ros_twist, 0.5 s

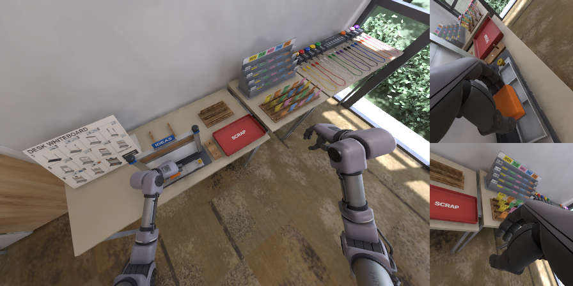R 501 -400 347, 0 0 -100, 100 0 0, 33, tips 15 23 124, 23 70 125, 5 71 125, -11 40 66, -27 37 59. L 438 230 93, 19 13 -97, -56 83 0, 54, tips 15 -13 124, 24 -82 125, 5 -82 125, -12 -43 55, -28 -40 51. Base. Head 0 63. Camera 223 0 885, 45 0 -89, 0 -100 0

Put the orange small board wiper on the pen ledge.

right_twist: {linear: {x: 0.000, y: 0.000, z: 0.000}, angular: {x: 0.00, y: 0.00, z: 0.00}}
right_gripper: {position: 0.033}
right_thumb: {thumb_x: 0.000, thumb_y: 0.000, thumb_z: 0.000}
right_index: {index_x: 0.000, index_y: 0.000, index_z: 0.000}
right_middle: {middle_x: 0.000, middle_y: 0.000, middle_z: 0.000}
right_ring: {ring_x: 0.000, ring_y: 0.000, ring_z: 0.000}
right_little: {little_x: 0.000, little_y: 0.000, little_z: 0.000}
left_twist: {linear: {x: 0.044, y: -0.062, z: -0.044}, angular: {x: 0.00, y: 0.00, z: -0.13}}
left_gripper: {position: 0.039}
left_thumb: {thumb_x: 0.000, thumb_y: 0.000, thumb_z: 0.000}
left_index: {index_x: 0.000, index_y: 0.000, index_z: 0.000}
left_middle: {middle_x: 0.000, middle_y: 0.000, middle_z: 0.000}
left_ring: {ring_x: 0.000, ring_y: 0.000, ring_z: 0.000}
left_little: {little_x: 0.000, little_y: 0.000, little_z: 0.000}
cmd_vel: {linear: {x: 0.000, y: 0.000}, angular: {z: 0.000}}
head: {pan: 0.00, tilt: 0.00}
